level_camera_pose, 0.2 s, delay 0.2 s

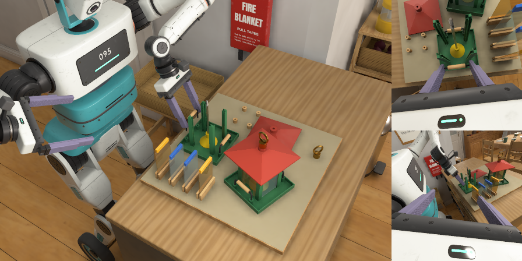R -347 733 781, 71 41 57, 46 33 -82, 128. L -58 916 973, 34 92 -21, -53 0 -85, 73. Base. Camera 1878, -3 71 70, 100 5 0
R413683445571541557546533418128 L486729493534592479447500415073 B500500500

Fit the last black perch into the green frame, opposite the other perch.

L485733492534591478447500415064
